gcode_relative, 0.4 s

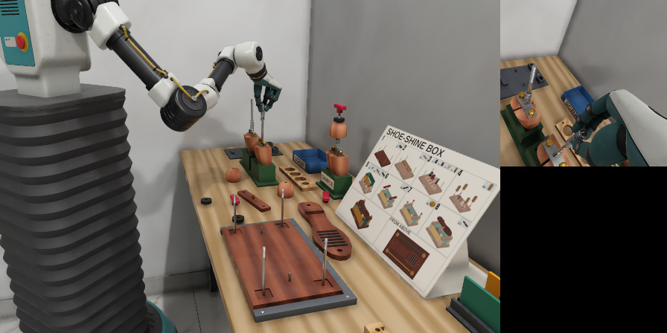R 506 -388 270, 9 15 -98, 97 -23 5, 5, tips 15 36 124, 25 56 125, 6 56 125, -10 43 56, -22 42 51. Base. Camera -699 -1090 536, 80 50 -33, 53 -85 -1

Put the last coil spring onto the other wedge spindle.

G91 G1 X0.8 Y1.9 Z-2.3 A-1.7 B0.6 C0.0 S0.0
